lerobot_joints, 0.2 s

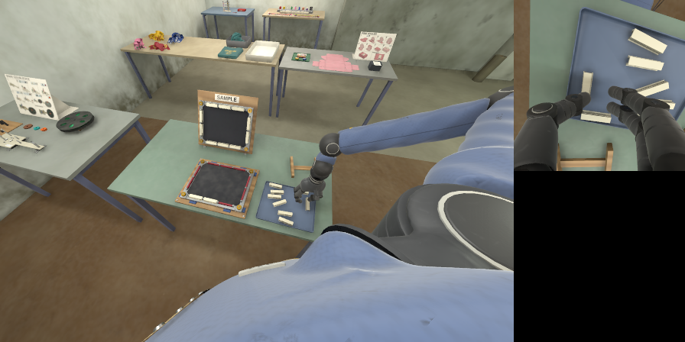R joints 79 78 -116 131 -59 -25 74, 418 -435 74, 2 3 -100, 46 89 4, 28, tips 0 -26 177, 15 24 178, -15 24 178. Torso joints 914. Base. Camera 122 -39 872, 56 -23 -80, -39 -92 0
{"j1.pos": 79.3, "j2.pos": 77.6, "j3.pos": -116.4, "j4.pos": 130.5, "j5.pos": -59.4, "j6.pos": -24.7, "j7.pos": 73.7, "grip.pos": 18, "thumb_x.pos": 0.0, "thumb_y.pos": -26.2, "thumb_z.pos": 176.7, "index_x.pos": 15.2, "index_y.pos": 24.2, "index_z.pos": 177.9, "middle_x.pos": -15.2, "middle_y.pos": 24.1, "middle_z.pos": 177.8, "t1.pos": 914.1, "forward.pos": 0.0, "left.pos": 0.0, "turn_left.pos": 0.0}

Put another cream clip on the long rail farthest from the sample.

{"j1.pos": 78.0, "j2.pos": 80.3, "j3.pos": -116.3, "j4.pos": 129.2, "j5.pos": -57.4, "j6.pos": -24.5, "j7.pos": 73.2, "grip.pos": 18, "thumb_x.pos": 0.0, "thumb_y.pos": -26.2, "thumb_z.pos": 177.0, "index_x.pos": 15.2, "index_y.pos": 24.3, "index_z.pos": 177.9, "middle_x.pos": -15.2, "middle_y.pos": 24.2, "middle_z.pos": 177.7, "t1.pos": 914.3, "forward.pos": 0.0, "left.pos": 0.0, "turn_left.pos": 0.0}
